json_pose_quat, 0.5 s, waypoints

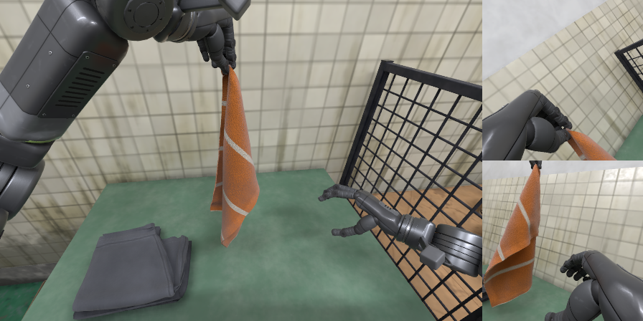R 410 -268 1094, 39 65 -65, 75 18 63, 70, tips 15 4 124, 21 89 125, 4 89 125, -13 90 122, -27 89 109. L 515 -29 1425, 51 -26 -82, -73 37 -57, 0, tips 13 -40 124, 22 -51 126, 3 -48 126, -12 -47 122, -27 -48 109. Base. Head -6 34. Camera 79 -11 1501, 82 -8 -57, -10 -99 0
{"right": {"position": [0.410, -0.268, 1.094], "rotation": [0.010, -0.484, -0.769, -0.417], "gripper": 0.070, "thumb": [0.015, 0.004, 0.124], "index": [0.021, 0.089, 0.125], "middle": [0.004, 0.089, 0.125], "ring": [-0.013, 0.090, 0.122], "little": [-0.027, 0.089, 0.109]}, "left": {"position": [0.515, -0.029, 1.425], "rotation": [0.158, -0.500, 0.812, -0.255], "gripper": 0.000, "thumb": [0.013, -0.040, 0.124], "index": [0.022, -0.051, 0.126], "middle": [0.003, -0.048, 0.126], "ring": [-0.012, -0.047, 0.122], "little": [-0.027, -0.048, 0.109]}, "base": [0.000, 0.000, 0.000], "head": [-0.101, 0.601]}

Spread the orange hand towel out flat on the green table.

{"right": {"position": [0.415, -0.262, 1.101], "rotation": [0.088, -0.519, -0.726, -0.443], "gripper": 0.069, "thumb": [0.015, 0.005, 0.124], "index": [0.021, 0.090, 0.125], "middle": [0.004, 0.090, 0.125], "little": [-0.028, 0.091, 0.108]}, "left": {"position": [0.512, -0.025, 1.425], "rotation": [0.128, -0.411, 0.861, -0.271], "thumb": [0.021, -0.078, 0.102], "index": [0.018, -0.026, 0.114], "middle": [0.006, -0.037, 0.119]}, "head": [-0.101, 0.602]}
